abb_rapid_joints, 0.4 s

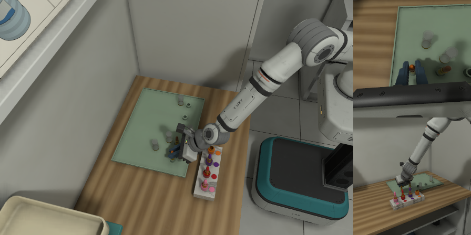R joints -39 61 84 -95 20 -59, 679 407 819, 66 9 -75, 13 -99 0, 13. Torso joints 536. Camera 513 875 1713, 18 -57 -80, -96 -28 -1
MoveAbsJ [-39.3,60.8,84.2,-95.2,20.4,-59.5], vmax, fine, tool0;
g_MoveTo 12.8;
Set_torso [535.6];

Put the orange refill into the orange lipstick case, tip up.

MoveAbsJ [-40.3,51.4,96.5,-103.9,20.6,-50.7], vmax, fine, tool0;
g_MoveTo 0.0;
